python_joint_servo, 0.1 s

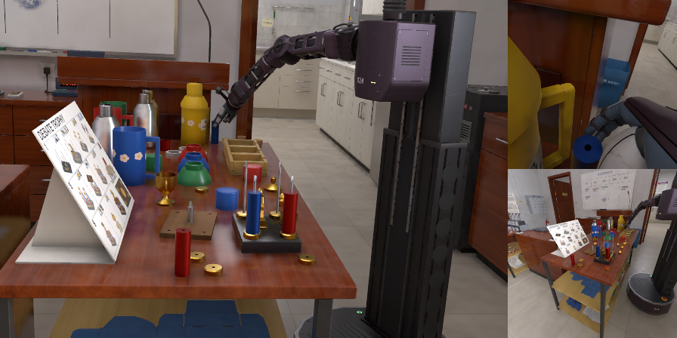R joints 75 81 -148 46 61 -15 153, 253 -785 838, 46 -24 -85, -47 -88 0, 43, tips 13 11 105, 20 67 106, 5 67 106, -8 34 55, -18 32 50. Torso joints 683. Base. Camera 1199 1441 1245, -44 -87 -23, -90 44 5
arm.servo_j([1.312, 1.408, -2.576, 0.803, 1.064, -0.259, 2.671])
arm.gripper.move(0.043)
arm.move_thumb(0.013, 0.011, 0.105)
arm.move_index(0.020, 0.067, 0.106)
arm.move_middle(0.005, 0.067, 0.106)
arm.move_ring(-0.008, 0.034, 0.055)
arm.move_little(-0.018, 0.032, 0.050)
torso.move(0.683)
base.move(0.000, 0.000, 0.000)

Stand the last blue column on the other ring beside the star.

arm.servo_j([1.308, 1.404, -2.576, 0.798, 1.074, -0.258, 2.664])
arm.gripper.move(0.036)
arm.move_thumb(0.013, 0.016, 0.105)
arm.move_index(0.020, 0.061, 0.106)
arm.move_middle(0.005, 0.061, 0.106)
arm.move_little(-0.017, 0.032, 0.050)
